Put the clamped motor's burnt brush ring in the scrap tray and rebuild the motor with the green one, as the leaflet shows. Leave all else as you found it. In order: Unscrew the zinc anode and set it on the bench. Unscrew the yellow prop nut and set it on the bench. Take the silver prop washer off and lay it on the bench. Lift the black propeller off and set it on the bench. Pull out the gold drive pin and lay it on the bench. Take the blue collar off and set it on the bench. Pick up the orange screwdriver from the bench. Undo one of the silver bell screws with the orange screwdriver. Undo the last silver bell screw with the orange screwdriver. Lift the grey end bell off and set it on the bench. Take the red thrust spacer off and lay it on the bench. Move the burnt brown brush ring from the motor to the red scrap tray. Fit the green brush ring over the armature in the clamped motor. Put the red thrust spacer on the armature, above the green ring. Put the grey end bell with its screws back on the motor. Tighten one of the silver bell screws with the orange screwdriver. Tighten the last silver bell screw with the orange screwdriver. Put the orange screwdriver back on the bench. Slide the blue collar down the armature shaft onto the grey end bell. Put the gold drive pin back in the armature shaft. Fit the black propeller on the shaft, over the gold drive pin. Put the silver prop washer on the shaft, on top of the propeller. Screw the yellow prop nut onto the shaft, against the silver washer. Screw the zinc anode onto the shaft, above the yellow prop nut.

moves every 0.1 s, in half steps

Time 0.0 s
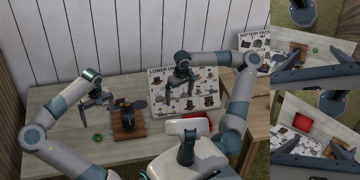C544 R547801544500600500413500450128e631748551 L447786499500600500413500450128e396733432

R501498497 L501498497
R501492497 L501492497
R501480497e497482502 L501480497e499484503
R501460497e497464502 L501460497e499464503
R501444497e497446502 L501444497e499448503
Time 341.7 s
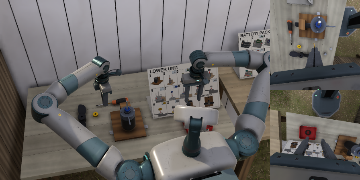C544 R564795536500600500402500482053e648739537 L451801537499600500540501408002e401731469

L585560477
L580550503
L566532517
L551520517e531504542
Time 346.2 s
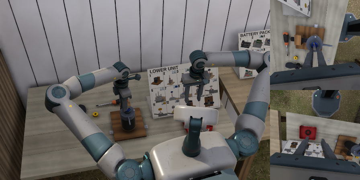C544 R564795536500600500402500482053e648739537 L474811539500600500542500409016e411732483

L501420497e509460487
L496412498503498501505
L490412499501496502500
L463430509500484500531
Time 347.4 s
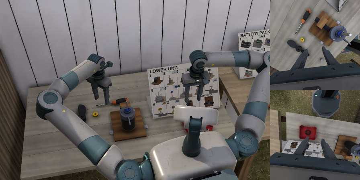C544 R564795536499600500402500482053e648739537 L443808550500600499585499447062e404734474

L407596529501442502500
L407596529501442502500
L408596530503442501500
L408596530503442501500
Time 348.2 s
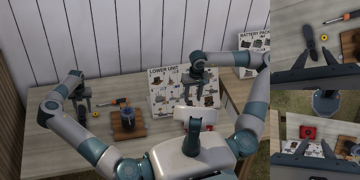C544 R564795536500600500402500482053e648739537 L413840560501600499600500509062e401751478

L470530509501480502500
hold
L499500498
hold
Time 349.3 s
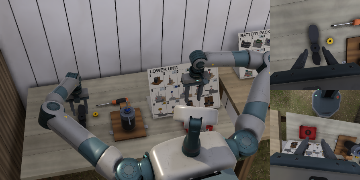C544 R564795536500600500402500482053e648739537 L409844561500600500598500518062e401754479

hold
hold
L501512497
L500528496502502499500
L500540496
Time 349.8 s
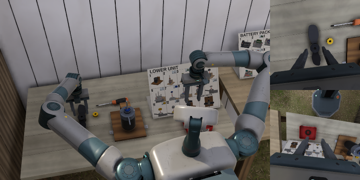C544 R564795536500600500402500482053e648739537 L409845561500600500598500518062e401755479

L500540496
L501538497500502500500
L501536497
L502534499
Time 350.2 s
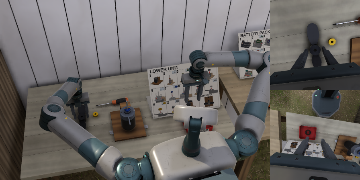C544 R564795536500600500402500482053e648739537 L409853561500600500599500516062e401759480

L501530497
L501522497
hold
hold
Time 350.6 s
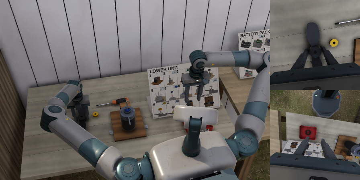C544 R564795536500600500402500482053e648739537 L409857561500600500599500516062e401761480

L503498498501500502460
L503498498500500500460
L502496499500500500460
L501496497500500500490
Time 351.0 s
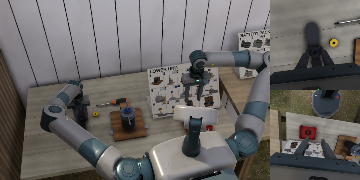C544 R564795536500600500402500482053e648739537 L409857561500600500599500516046e401761480

L501496497500500500490
L501498497500500500490
hold
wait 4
L502476499
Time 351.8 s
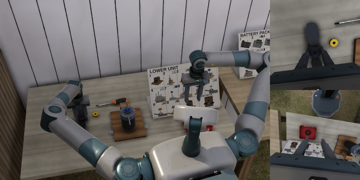C544 R564795536500600500402500482053e648739537 L409857561500600500599500516046e401761480

L503452498
L516420495501510502500
L530398488500520500500
L547384484500534500500e501438487
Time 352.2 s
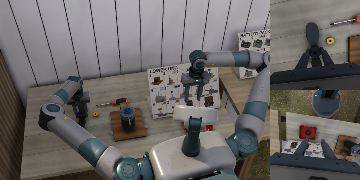C544 R563795536500600500402500482053e648739537 L411848560500600501599500512046e400756478

L556380481500540500500e505434490
L564380481500546500500
L565382480498546501500
L567382478497548499500
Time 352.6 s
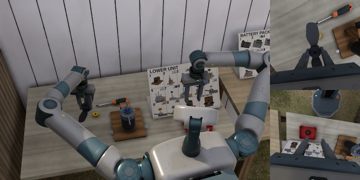C544 R564795536500600500402500482053e648739537 L421828558500600501599500487046e400744475

L567382478497548499500
L566382477499548498500
L566382477500548500500
L573386477500548500500e524446501
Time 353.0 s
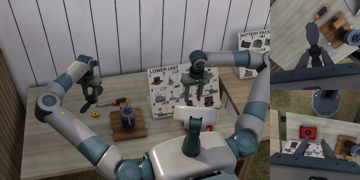C544 R564795536500600500402500482053e648739537 L432808554500600501592500460046e402736474

L583398473500550500500e529446508
L599418470498552501500
L612440467498552501500
L621466463499552498500
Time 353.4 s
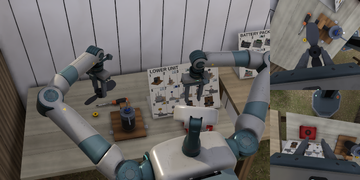C544 R564795536500600500402500482053e648738537 L447794550499600501576501435046e407727474

L627486461499550498500
L627500461499548498500
L623504462499546498500e543486537
L606504465499538498500e540488533
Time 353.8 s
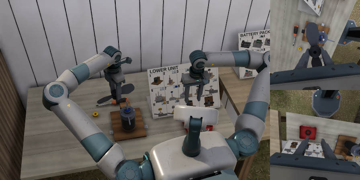C544 R564795536500600500402500482053e648739537 L468793544499600500555501416046e412724479

L586502471499530498500
L555500482500518500500
L524500489500510500500
hold
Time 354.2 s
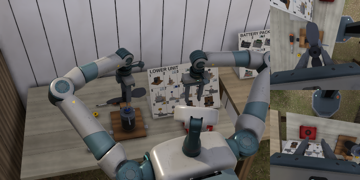C544 R564795536499600500402500482053e648739537 L479793541499600500543500410046e417723483

hold
hold
L501498497
hold
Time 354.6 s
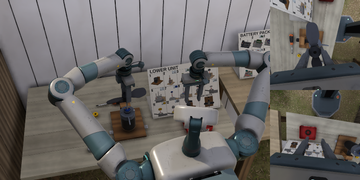C544 R564795536500600500402500482053e648739537 L479793541500600500542500409046e417723483

hold
L499506498
L498516497
L498522497
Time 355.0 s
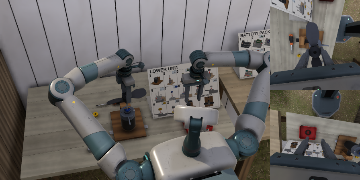C544 R564795536500600500402500482053e648739537 L479795541500600500542500409046e417723483

L498524497
L499522498
L501522497
L501514497
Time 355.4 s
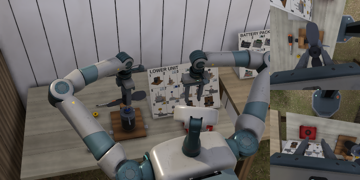C544 R564795536500600500402500482053e648739537 L479799541500600500542500409046e416726484

hold
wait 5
L498498497
hold
hold
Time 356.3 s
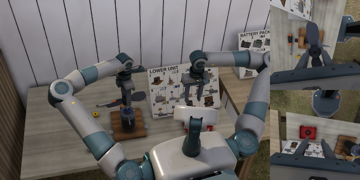C544 R564795536500600500402500482053e648739537 L479800541500600500542500409046e416726484

hold
hold
L501516497
L501534497
L501550497
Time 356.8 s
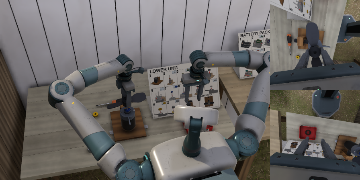C544 R564795536500600500402500482053e648739537 L479803540500600500542500409046e415727484

L501554497
L499546498
L501536497e497516507
L499520498502500499500
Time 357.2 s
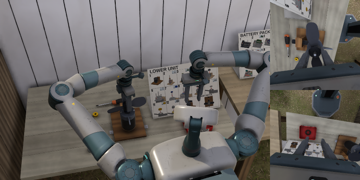C544 R564795536500600500402500482053e648739537 L479811541500600500542500409046e415732486

hold
hold
L501500497
hold
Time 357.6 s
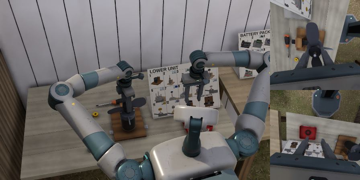C544 R564795536500600500402500482053e648739537 L479812541500600500542500409046e414732485

hold
L501500497500500500516
hold
hold
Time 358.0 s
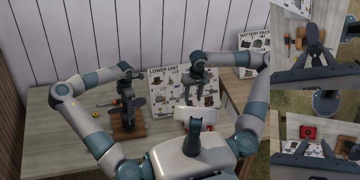C544 R564795536500600500402500482053e648739537 L479812541500600500542500409062e415732486

hold
L501486497
L501466497
L499442498
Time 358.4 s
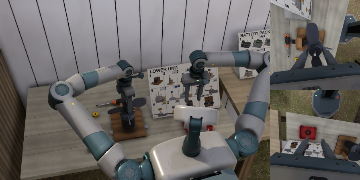C544 R564795536500600500402500482053e648739537 L479809541500600500542500409062e415731485

L499424498
L496416493
L492414488
L477428467500494500493e487466465
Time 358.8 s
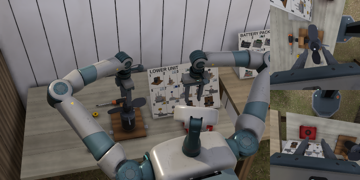C544 R564795536500600500402500482053e648739537 L478796540500600501542500409062e415726483

L452456440500484500500e461478442
L432480416500476500491e437492419
L418496401500474500500e426506407
L414506396500472500492e425514401
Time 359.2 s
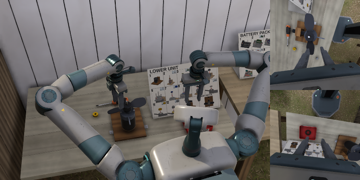C544 R564795536499600500402499482053e648739537 L467792527500600501553501415039e406723470

L414514396497472499500e425522398
L421534403497470499500
L430558412497468499500
L442586428498468501500
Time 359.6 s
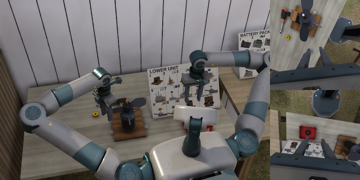C544 R564795536499600500402500482053e648739537 L454799511501600501567500426039e394728453

L456606443498468501500
L468618457498470501497e467560471
L475622464500472500500e472562478
L476624466500472500500e476560482
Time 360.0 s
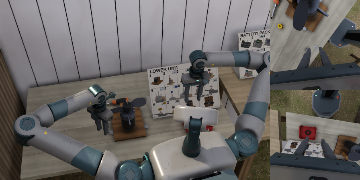C544 R564795536500600500402500482053e648739537 L448818504500600500579500439036e387738446

L476624466500472500500e479562485
L474626467500472500500
L475624468500474500500
L478614469502476499500
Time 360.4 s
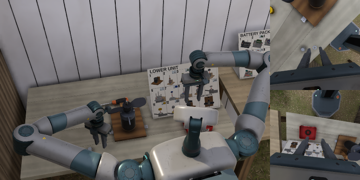C544 R563795536500600500402500482053e648739537 L444840499500600499588500452036e384749443

L481598474503478501500
L487570480503484501500e492534491
L492538488
L498514494500496500500
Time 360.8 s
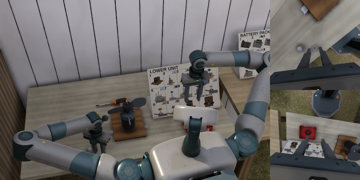C544 R563795536500600500402500482053e648739537 L441851496500600500592500460036e382756441

hold
L502498499
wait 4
L503496501
hold
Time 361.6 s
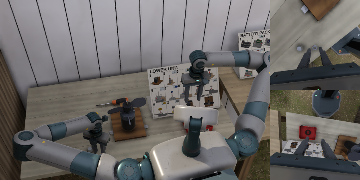C544 R564795536500600500402500482053e648739537 L441851496500600500592500461036e382756441

hold
hold
L500516500
L499534498
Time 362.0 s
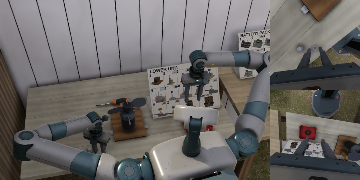C544 R564795536500600500402500482053e648739537 L441852496500600500592500461036e382756442

L499544498
L500542500
L500526500
hold
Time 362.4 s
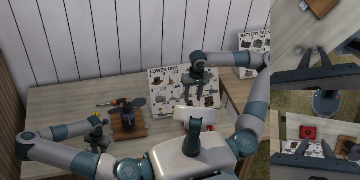C544 R563795536500600500402500482053e648739537 L441859496500600500592500461036e382760444

hold
L502502499500500500464
hold
hold
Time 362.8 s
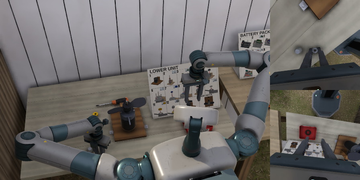C544 R564795536500600500402500482053e648739537 L441859496500600500592500461024e382760444

hold
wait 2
L501480497
L502456499
L508418505500494500500e502460492
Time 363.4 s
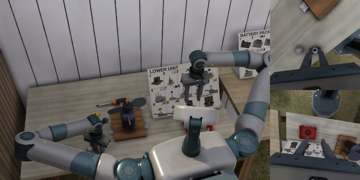C544 R563795536500600500402500482053e648739537 L441857496500600500592500461024e382759443

L515392512500488500500e507444500
L524374518500480500500e513434509
L528368525500474500500e518432517
L530368528498472501500e520432523
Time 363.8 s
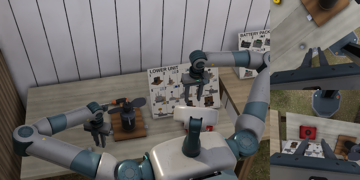C544 R564795536500600500402500482053e648739537 L444838499500600501595500469024e383749443

L530368528498470501500e523432525
L532368527500470500500e528428525
L532368527500470500500e531426523
L534368531500470500500e536424527
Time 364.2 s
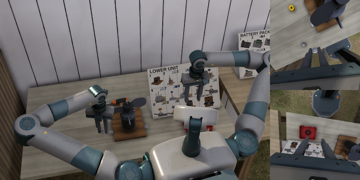C544 R564795536500600500402500482053e648739537 L449813505500600501599500489024e387737446

L540374536500470500500e540426533
L554390551500468500500e553426554
L569414567500466500500e565430575
L583446582500466500500e578440595
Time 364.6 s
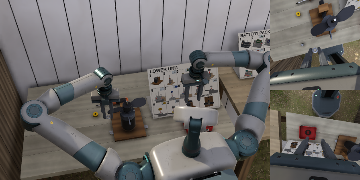C544 R563795536500600500402500482053e648739537 L458796514500600500600500508024e396725453

L592472591500468500500e584454605
L595494593500470500500e588468608
L593504593502472499500e587480603
L582506580502476499500
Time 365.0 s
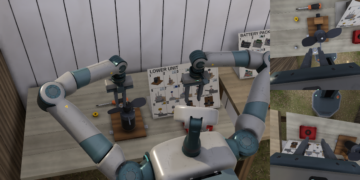C544 R564795536500600500402500482053e648739537 L474794530499600499597501525024e410718471

L564504563502480499500
L539502539
L518500517
hold
